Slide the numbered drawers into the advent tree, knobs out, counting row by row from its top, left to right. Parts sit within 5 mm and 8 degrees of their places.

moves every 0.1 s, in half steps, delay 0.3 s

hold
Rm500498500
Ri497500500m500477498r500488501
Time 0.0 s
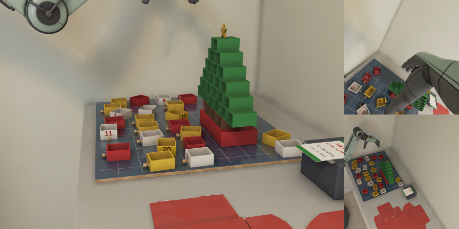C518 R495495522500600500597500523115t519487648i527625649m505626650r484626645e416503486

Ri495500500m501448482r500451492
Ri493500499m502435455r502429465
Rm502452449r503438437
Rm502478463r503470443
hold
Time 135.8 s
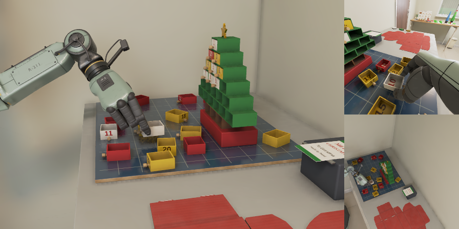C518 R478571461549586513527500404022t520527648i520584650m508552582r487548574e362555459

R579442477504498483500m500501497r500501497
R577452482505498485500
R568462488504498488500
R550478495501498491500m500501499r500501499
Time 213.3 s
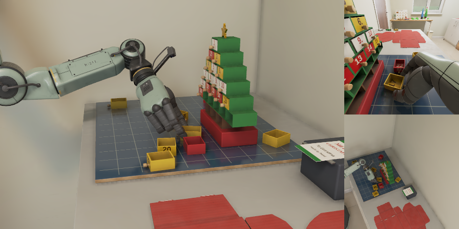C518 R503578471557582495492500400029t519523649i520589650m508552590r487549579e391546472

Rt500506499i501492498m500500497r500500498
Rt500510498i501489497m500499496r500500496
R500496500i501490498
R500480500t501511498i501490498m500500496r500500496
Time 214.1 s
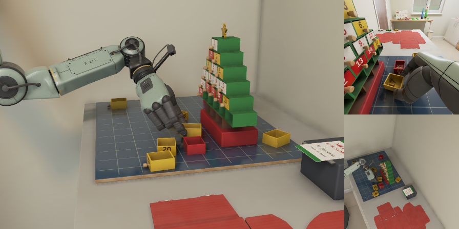C518 R503575471557582496493500400022t519526649i520584650m508552585r487549574e391546472

R486474546500472483500m500500496r500501497
R486484553502470482500
R491488553504470483500m500501497r500501497
R501490547503476486500
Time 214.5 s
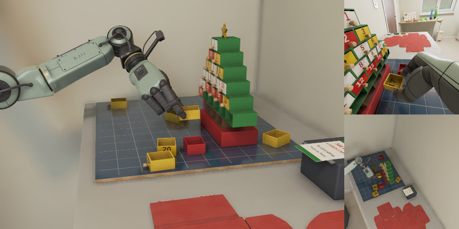C518 R501565477564577505507500400022t520526649i520584650m508552580r487550571e386548471

R511492539502482488500
R518496523502488493500m500502499r499501499
R519500510
R512498502
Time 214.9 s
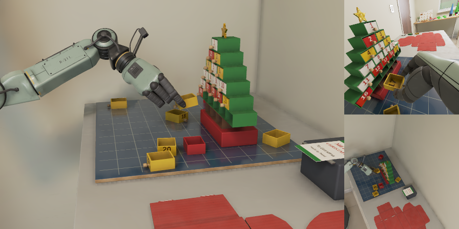C518 R500562488569570518525500403023t520526649i520584650m508552577r487551568e377551469

R504498499502500499500
hold
hold
R510500503
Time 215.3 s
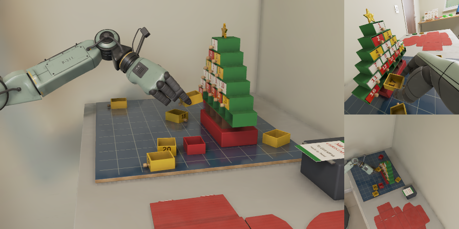C518 R504562491570568522530500405024t520526649i520584650m508554576r486551567e378551470

R517498506
R515498505
R510500503
R506504498501500502500
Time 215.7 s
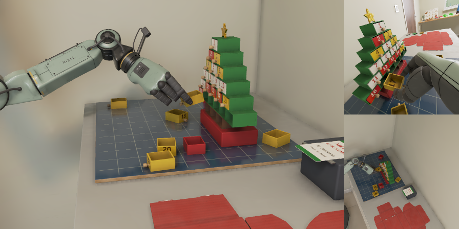C518 R505562492571567523530500405024t520526649i520584650m508554576r486551567e379551470

R506510493499500503500
R509506496499500503500
R512496502498502507500
R519488510496508517500
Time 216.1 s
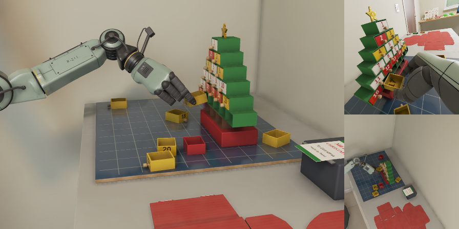C518 R507562492570568523530501405024t520526649i520584650m508554576r486551567e381550471

R526484516494514524500
R534486516494514522500
R536490514495512519500
R522494506
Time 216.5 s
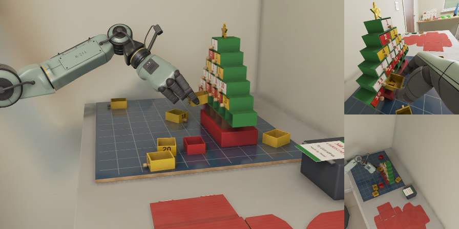C518 R510561493565574518526501403024t520526649i520584650m508554576r486551567e386547473

R507498502
hold
hold
Rt501508499i501493499
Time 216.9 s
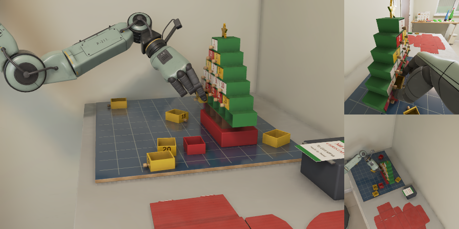C518 R516560495557581512519500402024t520526649i520584650m508554576r486551567e400539480

Rt500503500i500497500
Rt500499500i500501500
hold
Rt500499500i500501500
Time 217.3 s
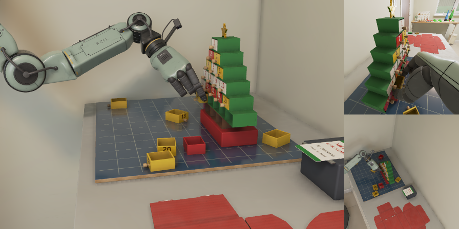C518 R516560495557581512519501402024t520526649i520584650m508554576r486551567e400539480

Rt500499500
Rt500497500i500502500
Ri500502500
Rm500500501r500500501
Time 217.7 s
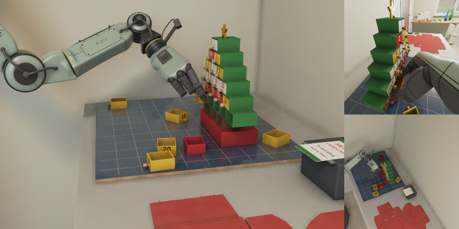C518 R516560495557581512519501402027t520524649i519586650m508554576r486551567e400539480

Rt500500499i500502500m500499506r500498506
R497500499t500501500m500499507r501497508
R481500497m500500507r501497508
R467500492499500503500m500500507r500499506
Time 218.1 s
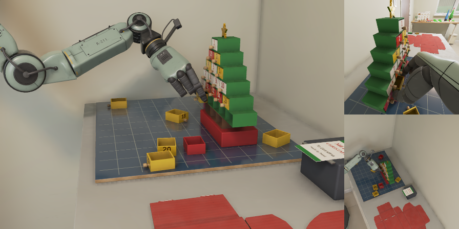C518 R516560495557581512519501402030t519522649i519588650m508554576r486552567e400539480

R466506479m500499506r500500504
R474512467m500500503r500500503
R491514461m500500502
R507510463m500500502
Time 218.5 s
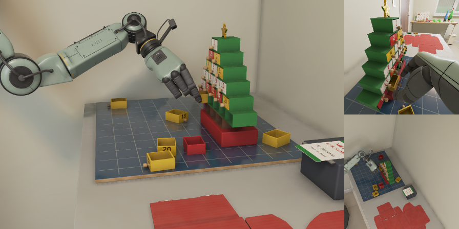C518 R512560494557582511519500402029t520523649i519590650m508554584r487548577e397541479

R520502481
R525500497498502501500
R523498504
R517498504
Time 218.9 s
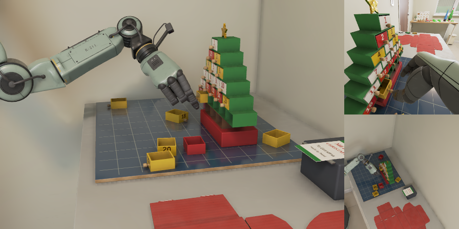C518 R510562485556582511519500402029t520523649i520590650m508553589r487548579e393544475

R510498503
R507498502
hold
hold
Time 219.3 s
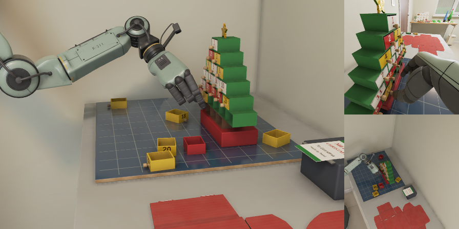C518 R514562486556582510519500402029t520523649i520590650m508553590r487548579e397542476

hold
hold
R481500497501496502500
R465500492501488502500
R461500498498468505500
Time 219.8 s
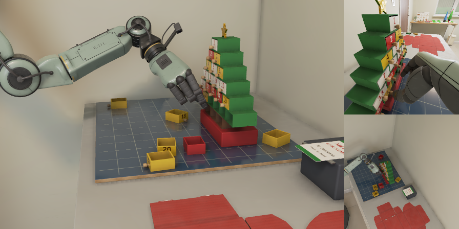C518 R515562486556582510519500402029t520523649i520590650m508553590r487548579e398541476

R466500507496450510500
R475500512494440513500
R481500518493436514500
R486502519492436512500
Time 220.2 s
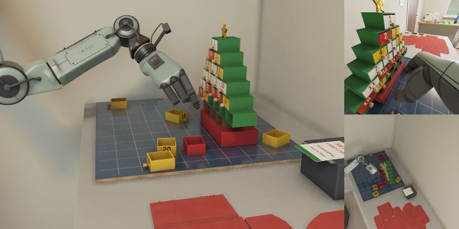C518 R509562486552583517531500405029t520523649i520590650m508553590r487548579e391545473

R486500519489436511500
R487500520488436509500
R489500522488436509500
R492502523488436507500
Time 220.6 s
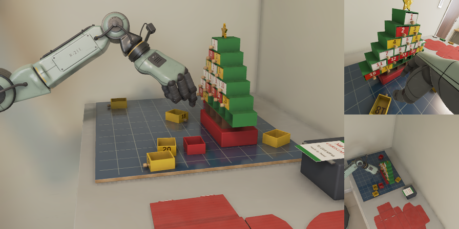C518 R503563491529590533575500434029t520523649i520590650m508553590r487548579e386549467

R492502524486438503500
R493502526486438501500
R493500526486436501500
R494502528487436501500
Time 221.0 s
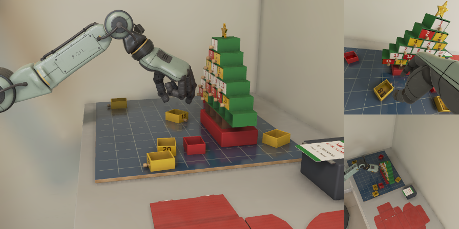C518 R499563496508594532598500478029t520523649i520590650m508553590r487548579e388548464

R497502531487438499500
R498504533485438495500
R499504535489436494500
R498510533491442493500
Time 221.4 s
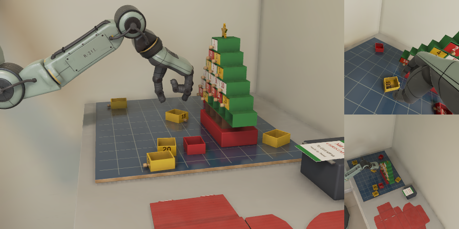C518 R498563501495597523598500521029t520523649i520590650m508553590r487548579e395545463

R498516527491450493500
R498520516494466496500
R500518506499484498500
R500512500
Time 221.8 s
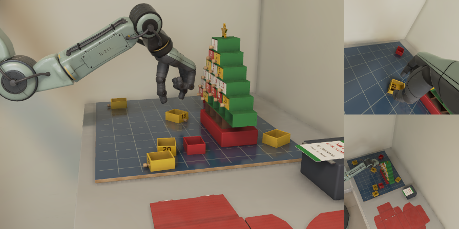C518 R497566508493599509575500566029t520523649i520590650m508553590r487548579e403541465

R499504498500500500500
hold
hold
R501516502
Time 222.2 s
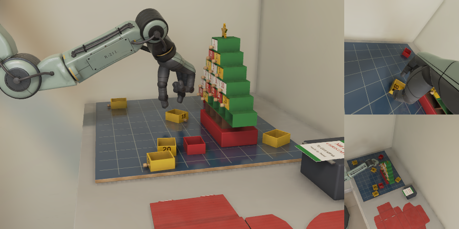C518 R497569510493600506566500575029t520523649i520590650m508553590r487548579e404540465

R501530502499500498500
R499534503
R500528500
R500520500
R500512500
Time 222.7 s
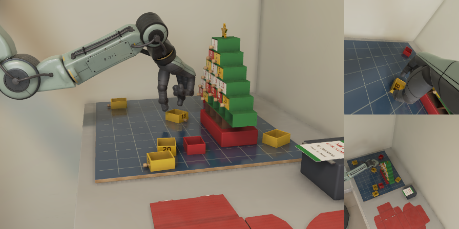C518 R497572510493600506566500575029t520523649i520590650m508553590r487548579e403540465

R500506500
hold
hold
hold
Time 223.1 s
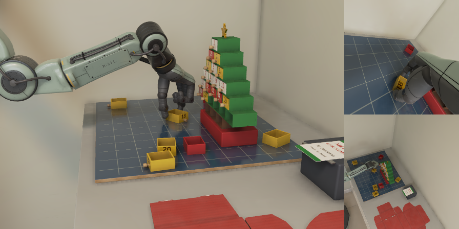C518 R497577510494600506566500575029t520523649i520590650m508553590r487548579e402541465

R500500500t500503500i500496500
R500502500t500505500i500495500
Ri500495500
Rt500504500i501495500
Rt500502499i500496499
Rt500506499i501493499m500500497r500501498
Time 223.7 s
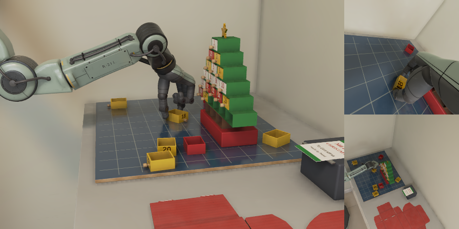C518 R497577510494600506566500575027t520524649i520588650m508553590r487548579e402541465

Rt501510498i501490498m500499496r500500496
R500496500
R500478500t501511498i501490498m500500496r500500496
R500458500500504500500m500500496r500500497
R500452496500524500500m500500496r500500497
R499460492500546500500m500500496r500501497
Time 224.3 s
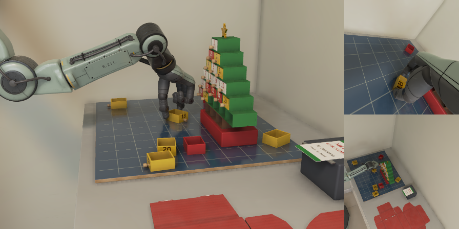C518 R497577510494600506566500575022t520527648i520585650m508552586r487548576e402541465

R498488490499554498500
R498514490497554499500m500500496r500501497
R499532492498550501500
R499538498497544499500m500501497r500501497
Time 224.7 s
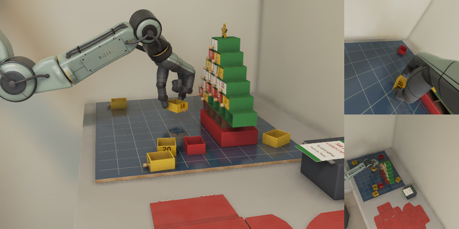C518 R497568509495600507579500561022t520527648i520585650m508552581r487549572e400542466

R500534500497526499500
R500524500
R498516501500502500500m500501499r500501499
R500508500
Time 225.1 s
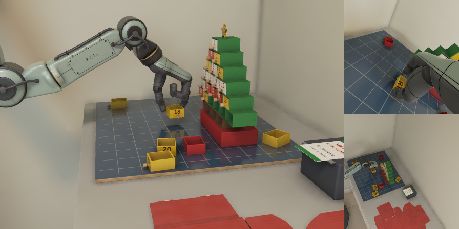C518 R497572507498600507595500531022t520527648i520585650m508552578r487550570e392546468

R500504500
hold
hold
hold
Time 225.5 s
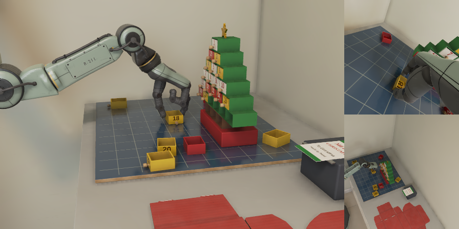C518 R497577507498600507597500523023t520527648i520585650m508554576r487551568e391546468

Rt500505499i501495499
Rt499500500i500499500
Rt500499500i500501500
hold
Rt500499500i500501500
Ri500501500
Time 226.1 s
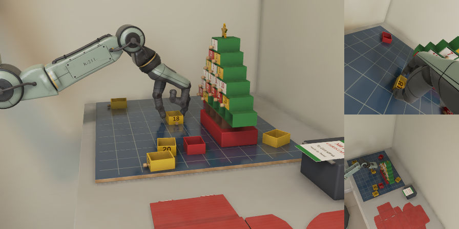C518 R497578507499600507597500523024t520526648i520585650m508554576r487551567e391546468

Rt500496500i500504500
Ri500503500
Rt500498500m500499503r500499502
Rm500499507r500499506
R500498496504500500500r500498509
R502496488514500503500m500500507r500498508
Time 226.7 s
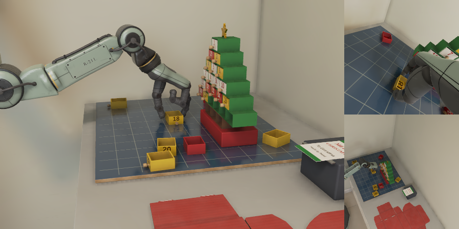C518 R497578507498600507597500523030t519522649i519590650m508554576r487551567e391546468

R506498478529500508500m500500507r500499506
R508500467543500511500
R509502462548500511500m500500504r500500502
R509504462547500509500
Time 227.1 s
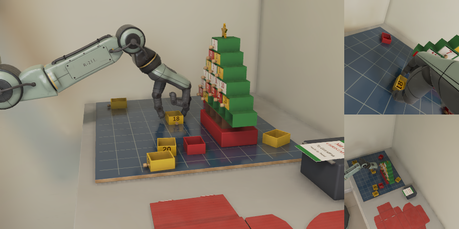C518 R497577507497599512597500523030t519522649i519590650m508553583r487549576e391547467

R506504472538500509500
R503504481526502507500
R503502490516502502500
R500502496
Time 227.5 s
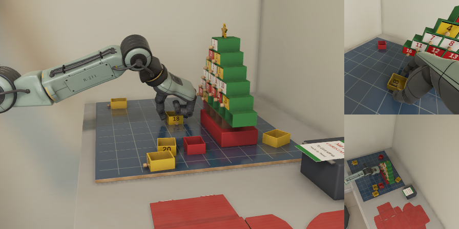C518 R498577500489589544597500523030t519522649i519590650m508553589r487549579e392547458

hold
R500500500
hold
Rt500503500i500496500
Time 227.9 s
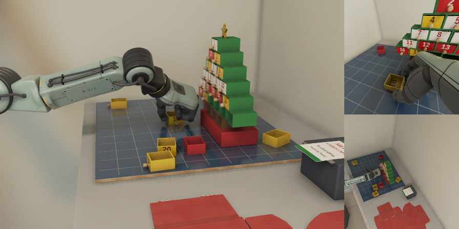C518 R499577498487582556597500523030t519522649i519590650m508553589r487549579e393546455

R500502500t500505500i500495500
R500504500i500495500
Rt500504500i500495500
Rt500501500i500497500
Rt500505499i501494499m500500498r500500499
R500500500t500509499i501490498m500499496r500500496
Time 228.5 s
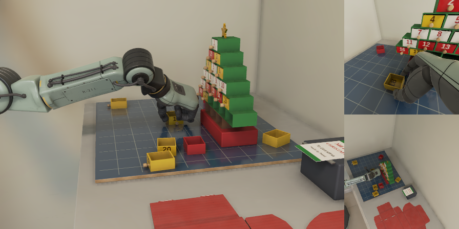C518 R499578498487582555597500523025t520525649i520587650m508553589r487549579e393546456

Rt500509498
R500486500t500511498i501489498m500500496r500500496
R500466500m500500496r500500497
R499456496503514501500t501510498m500500496r500500497
R497458488505540502500m500500496r500501497
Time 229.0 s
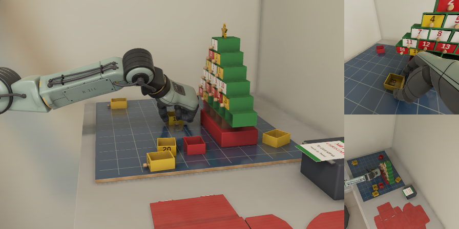C518 R499578498487582555597500523022t519527649i520585650m508552586r487549576e393546456

R494468485507556502500
R494478481508560499500m500500496r500501497
R496486480507560497500
R497492482507558497500m500501497r500501497
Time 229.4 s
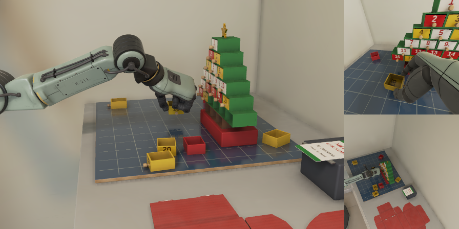C518 R499569496498581559600500503022t519527648i520585650m509552581r487549572e389548456

R497494482506556498500
R497494482505556496500
R498494484505554496500m500501499r500501499
R498496484505554496500
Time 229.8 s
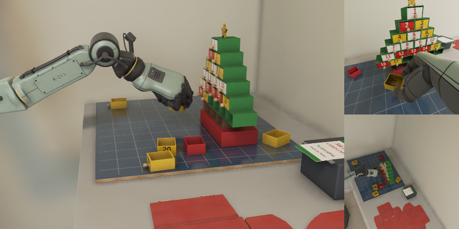C518 R500566492526577558591500458023t519527648i520585650m509553577r487550569e376552458

R499496486504556494500
R500496485502558495500
R504496483502562493500
R509494484502562493500
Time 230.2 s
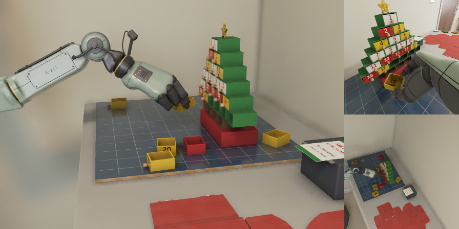C518 R500564487551573545566501425023t519527648i520585650m508554576r487551568e370553461

R514494486502556493500
R520496492500544496500
R523500499499526498500
R519500503500512500500
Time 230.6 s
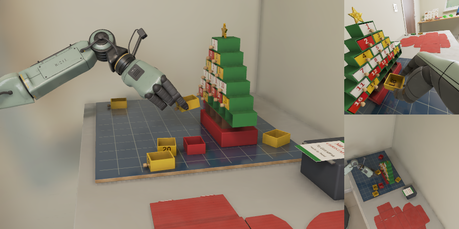C518 R502562482570569519526500403023t519527648i520585650m508554576r487551568e375552466

hold
hold
R500500500498500501500
hold
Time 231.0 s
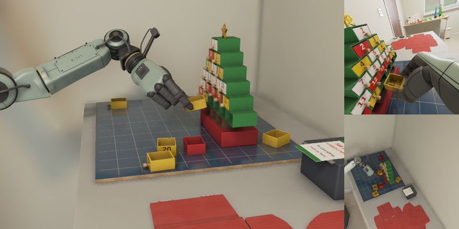C518 R506562481573568506508500400023t519527648i520585650m508554576r487551568e384549472

hold
hold
R509498501
R516498502502500499500
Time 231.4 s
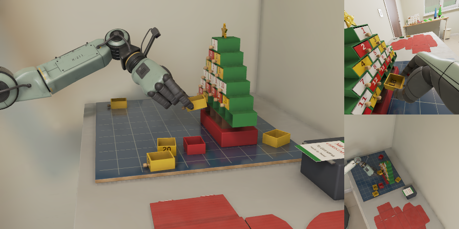C518 R506562481573568506508499400023t519527648i520585650m508554576r487551568e384548472

R515498500
R509500501
R504504505
R501508508499500503500
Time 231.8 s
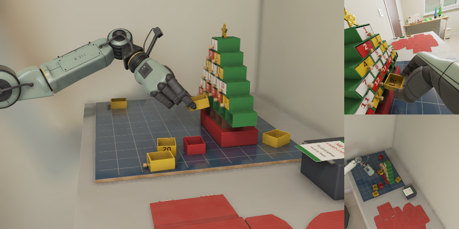C518 R508562482573568506508500400023t519527648i520585650m508554576r487551568e386548473

R507504506500500504500
R513498501500498506500
R523490497498492516500
R529482497497486525500
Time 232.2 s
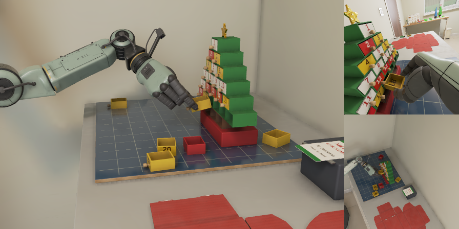C518 R509563483573569506508500400023t519527648i520585650m508554576r487551568e387547473

R536484499499486524500
R537490500498488518500
R523496499497494510500
R506498500499498503500
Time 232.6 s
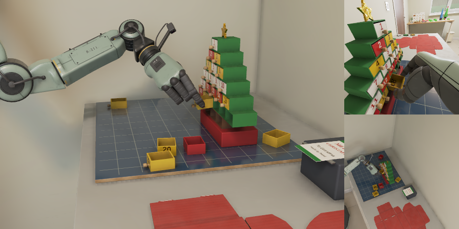C518 R514561482564576509514500401023t519527648i520585650m508554576r487551568e394544474

hold
hold
Rt501507499i501492498
Rt500502500i500497500
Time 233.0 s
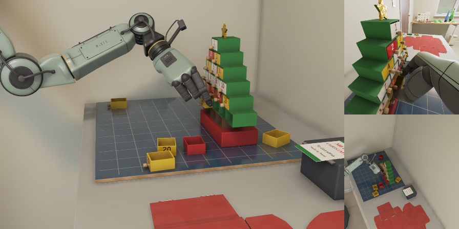C518 R518560483557582511519500402023t519527648i520585650m508554576r487551568e400541475

Rt500499500i500501500
hold
Rt500499500i500501500
Ri500501500
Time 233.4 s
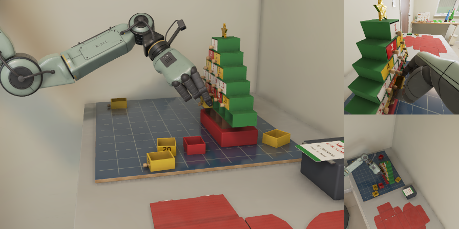C518 R518560483557581511519500402024t520526649i520585650m508554576r487551568e400541475

Rt500497500i500503500
hold
Rm500500501r500499501
Rt500499500m500499506r500498506
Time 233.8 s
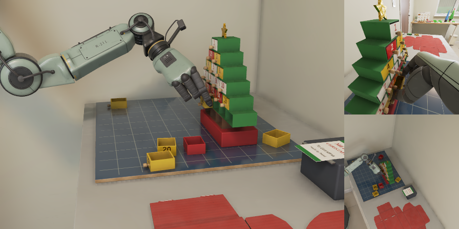C518 R518560483557581511519500402027t519525649i519587650m508554576r487551568e400541475

R498500501m500499507r500497508
R481500497m500500507r500498508
R467502492m499500507r500499506
R466508479m499500506r500500504
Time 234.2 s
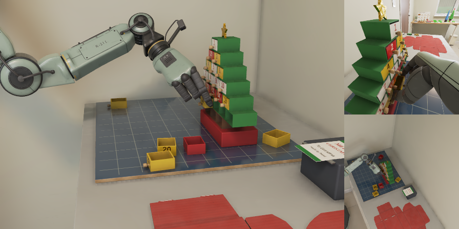C518 R518560483557581511519500402030t519522648i519589650m508553579r487550571e400541475

R474512467m500499505
R490514459m500500502
R508510460m500500502r500500501
R520502479m500500501
